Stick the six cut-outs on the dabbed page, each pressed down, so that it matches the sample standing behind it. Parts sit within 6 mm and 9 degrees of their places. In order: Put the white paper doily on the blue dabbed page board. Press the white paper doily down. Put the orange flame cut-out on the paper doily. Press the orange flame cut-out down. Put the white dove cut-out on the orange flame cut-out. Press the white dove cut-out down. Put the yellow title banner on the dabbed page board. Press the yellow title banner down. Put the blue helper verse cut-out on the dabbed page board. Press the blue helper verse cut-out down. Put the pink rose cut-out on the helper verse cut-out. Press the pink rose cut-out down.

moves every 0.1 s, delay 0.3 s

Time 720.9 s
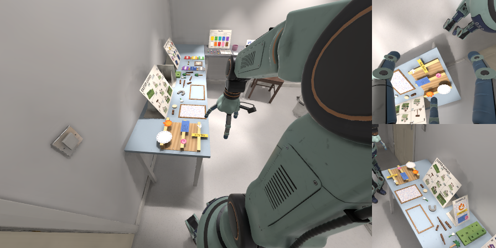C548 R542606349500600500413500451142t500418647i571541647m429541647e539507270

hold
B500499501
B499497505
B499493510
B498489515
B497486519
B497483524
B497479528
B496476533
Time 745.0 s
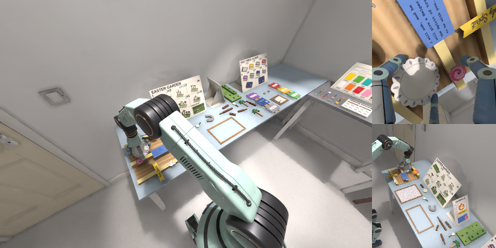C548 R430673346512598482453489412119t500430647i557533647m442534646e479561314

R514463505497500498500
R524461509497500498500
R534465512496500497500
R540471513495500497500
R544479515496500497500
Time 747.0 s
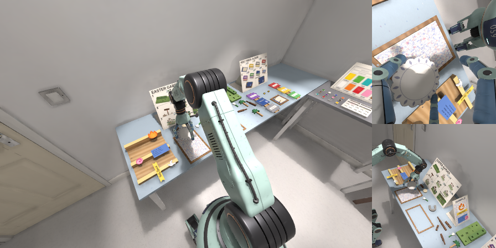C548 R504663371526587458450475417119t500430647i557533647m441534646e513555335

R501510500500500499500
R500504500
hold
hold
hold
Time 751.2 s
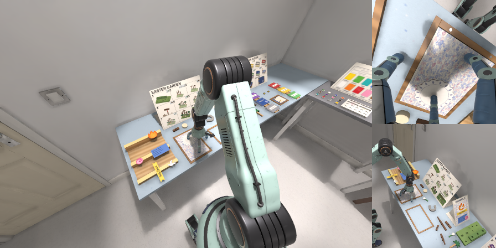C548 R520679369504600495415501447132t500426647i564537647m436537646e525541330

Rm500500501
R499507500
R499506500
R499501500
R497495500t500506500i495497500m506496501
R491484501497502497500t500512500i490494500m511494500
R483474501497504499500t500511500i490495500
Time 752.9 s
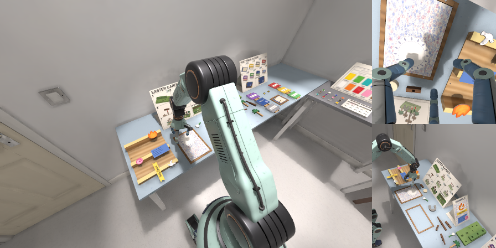C548 R486663371500599486405495468088t500446647i544526647m456525647e513539323

R451500503497510502500t500502500i497498500m503498500
R451501503497510502500t500501500i501500500m499501500
R456503503497510503500m499501500
R463504503498509503500i502501500
R474504502498507502500
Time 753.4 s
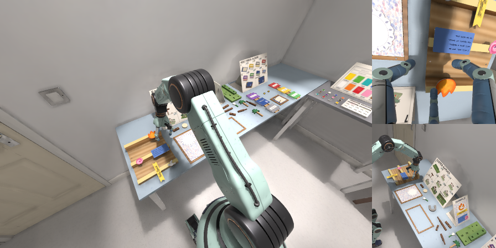C548 R455661373493598481401491488081t500450647i541524647m459524647e499552325

R483504501499506502500
R492503501
R498502501
R500501500
hold
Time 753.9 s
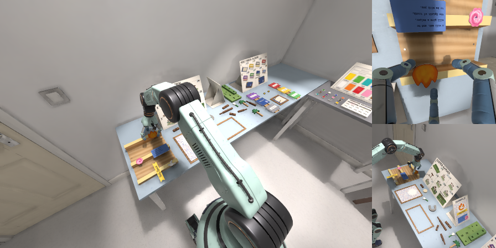C548 R440663374488597479401488502083t500450647i543524647m457525647e494559327

R500500500
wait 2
R501505500
R501510500
R501512500
R499512500
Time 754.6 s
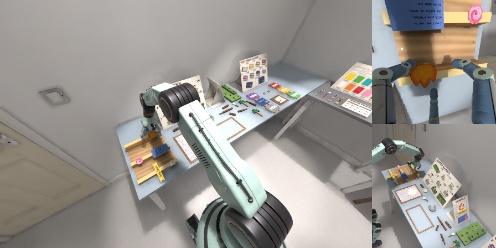C548 R440664374487597479401487503083t500450647i543524647m457525647e494560327

R496510502
R494506504
R494503503
R496500502
R498497502
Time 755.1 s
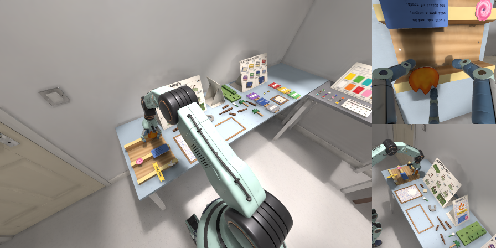C548 R439669374487597479401487503083t500450647i543524647m457525647e493563328

R499496501t500503500
R503496498
R506497496
R505498497
hold
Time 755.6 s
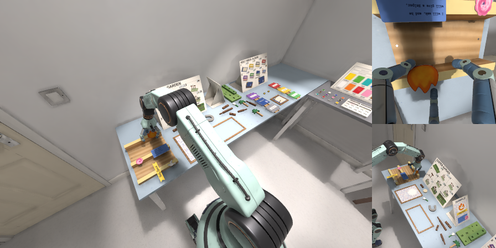C548 R438669375487597479401487503083t500450647i543524647m457525647e493564328

hold
R500500500t500506500i495497500m505497500
Rt500502500i497499500m502499500
Rt500502500i497499500m503498500
Rt500505500i495498500m504498500
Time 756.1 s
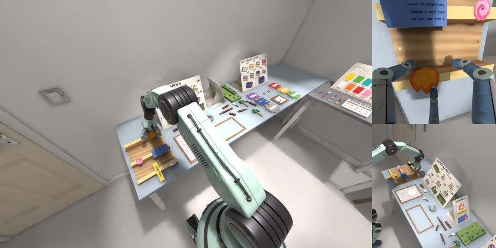C548 R439668374487597479401487503081t500452647i542524647m458524647e493563328

Rt500505500
Rt500505500i496497500m504497500
Rt500501500i499499500m501499500
Rt500502499i497498499m503498499
Rt500502499
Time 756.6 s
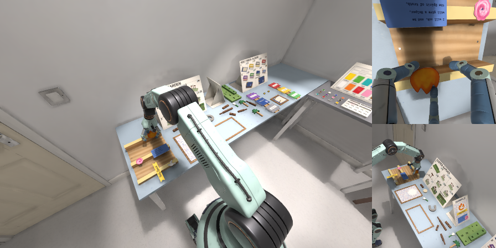C548 R439668374487597479401487503069t500458647i536521647m463522647e493563328

hold
Rt500502500
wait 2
R500498500
R500496500
R500492500
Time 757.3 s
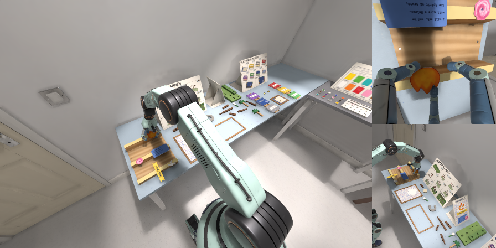C548 R439668374487597479401487503064t500460646i533519646m465521646e493563328

R503489500
R515487500500500499500
R529488500501501499500
R541492500502501499500
R550496500503501498500
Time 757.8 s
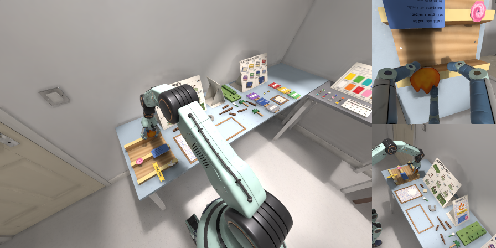C548 R440665374487597479401487503064t500460646i533519646m465521646e494560327

R554500501503500497500
R555503501503500497500
R555506500503501497500
R554508500503501497500
R552513500503501497500
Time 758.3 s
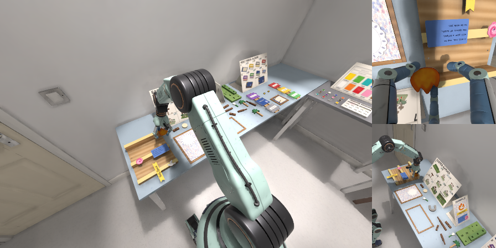C548 R462661374489598484401489504063t500460646i533519646m465521646e505547325

R549517501504501497500
R542522501504500497500
R532524500503500497500
R518522499502501498500
R508516500502501498500
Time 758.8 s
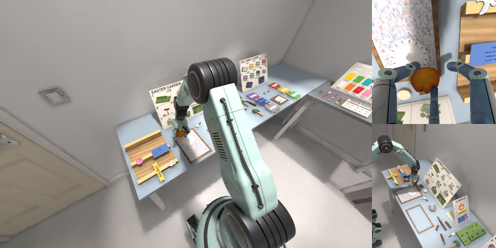C548 R493668375493599491400493505063t500460646i533519646m465521646e518541327

R503510500
hold
R500501500
hold
hold
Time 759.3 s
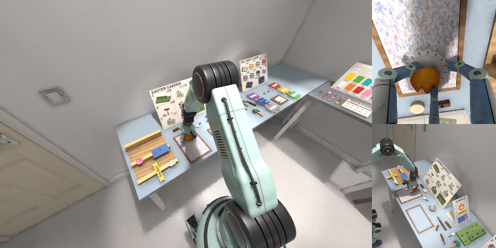C548 R500677375496600494400496505063t500460646i533519646m465521646e519544330

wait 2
R499503500501500500500
R498506500m501499500
R499505499t500499500i502501500m499500500
Rt500496500i505503500m497501500
R500501500500499501500t500493500i507504500m495502500
Ri506503501m495502501
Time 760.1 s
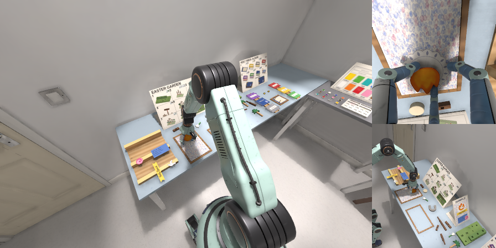C548 R500679375496600495400496505064t500460646i533519646m465521646e518545330

R500501500500500500500t500494501
Rt500495500
Rt500495501
hold
Rm498501500
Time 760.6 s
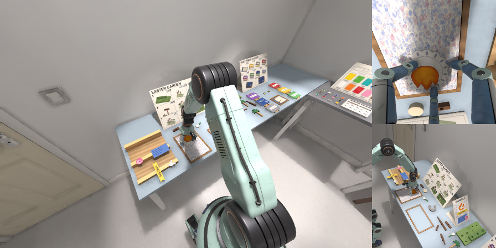C548 R500679375496600495400496504076t500455646i540523647m460523647e518545330

Rt500498500
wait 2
R501497499499500499500t500499500
R505494497498500497500
R515493490498500495500t500501500
R524496484499500495500t500502500m501500500
R518501487499500497500
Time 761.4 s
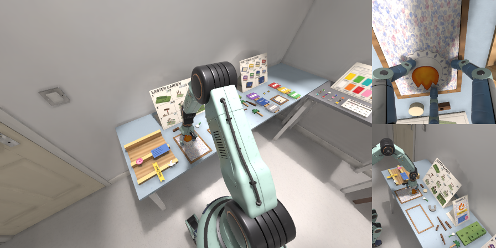C548 R500678374497600494400497505080t500451647i541523647m459524647e518545330

R507506495
R501509500
R500510500
R500509499
Rm498501502
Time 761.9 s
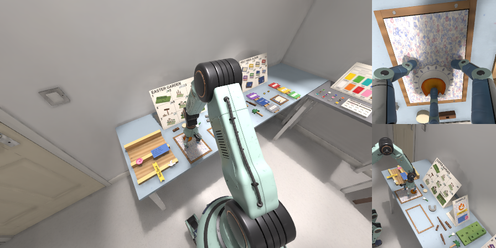C548 R507678370502600492400503505078t500453647i541523647m460524646e520542328

Rm497501502
hold
Rm496501503
hold
Rm495501504
R501502498
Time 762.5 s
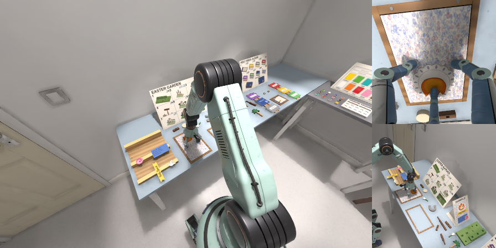C548 R507679370502600495400502505077t500453647i541523647m461523645e520542329

R500496497t500506500i495497500m503498503
R494487492496502501500t500512500i489494500m510494500
R487479484496505503500t500512500i489494500
R479479473495508506500t500503499i496498499m505498498
R473484464494509508500t500507498i492495497m509495497
R469490461493510508500t500502499i497499499m503498499
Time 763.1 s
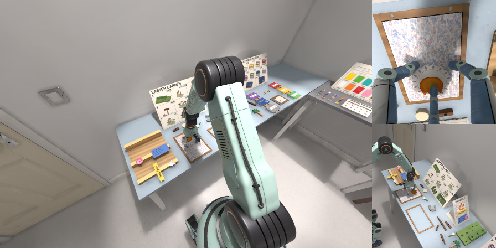C548 R506674367500600492400501507063t500461647i534519647m466520648e520540327

R468494460493511509500t500505499i494497499m506497499
R468497460494511509500t500500501i501501501m498501501
R470499461494510509500t500501500i498499500m502499500
R474502465494510509500t500499501i503501501m497501501
R478504471494510509500i502501501m498501501
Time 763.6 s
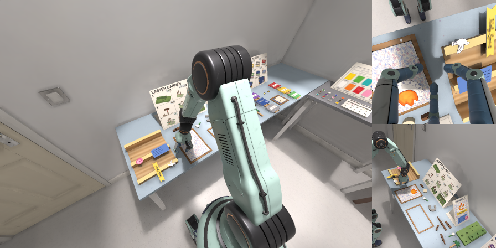C548 R490668347484597483404489526046t500468645i526515645m474515645e518532318

R484505479495509508500
R490506487496506506500
R495505494498503503500
R498503498
hold
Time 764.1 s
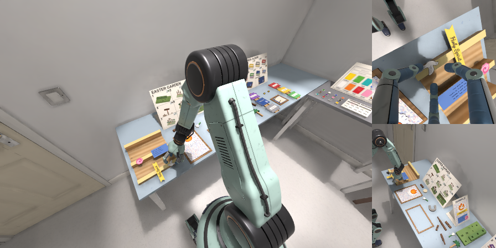C548 R478669331468592479412479543050t500467646i528516647m471516647e514531315

hold
hold
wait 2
R500506499499500500500
R500511499
R500513500
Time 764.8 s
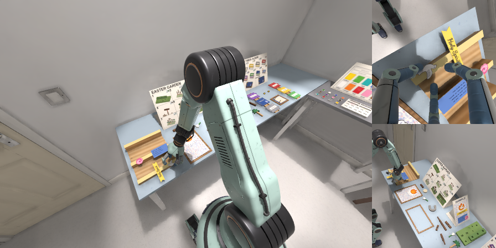C548 R477670330466591478413478545050t500467646i529516647m471516647e514532316

R499512501
R498510503
R496506505
R497503504
R498500503
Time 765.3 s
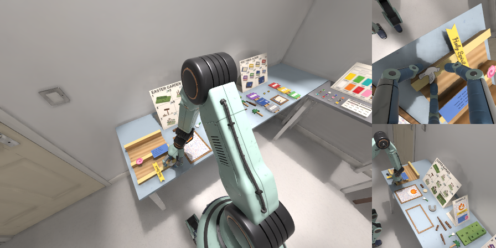C548 R477676330466591477413479545050t500467646i529516647m471516647e512536319

R499497502
R500496501
R502496497
R503496495
hold
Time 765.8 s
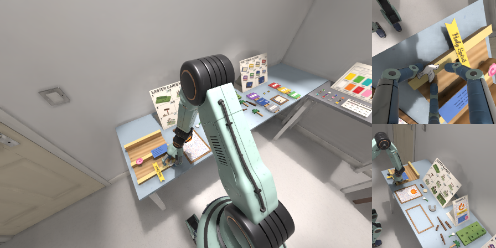C548 R476676332466591477413479545050t500467647i529516647m471516647e511537320

hold
Rt500506500i496498500m504498500
Rt500510500
Rt500505500i496498500m504497500
Rt500505500i496498500m504497500
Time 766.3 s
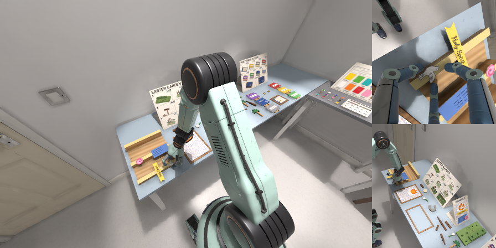C548 R477675331466591477413479545050t500467646i528516647m471516647e512536319

Ri496498500m505497500
Rt500501500i499500500m501499500
Ri500500499m502499499
hold
Rt500501499m501498499
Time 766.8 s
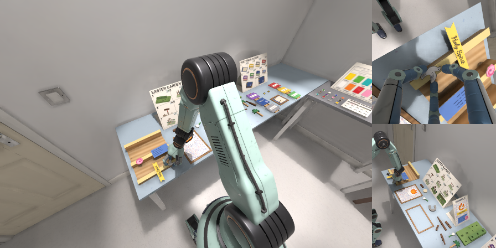C548 R477675331466591477413479545036t500475647i522513647m476514647e512536319

hold
hold
R500498499
R500495500
R500492500
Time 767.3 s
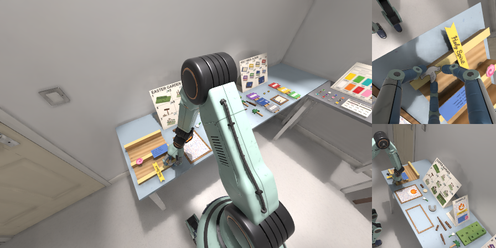C548 R477675331466591477413479545037t500474646i523513646m476514647e512536319

R502489502
R507487513501501499500
R514487527501501498500
R520491538502501497500
R524496546503501495500
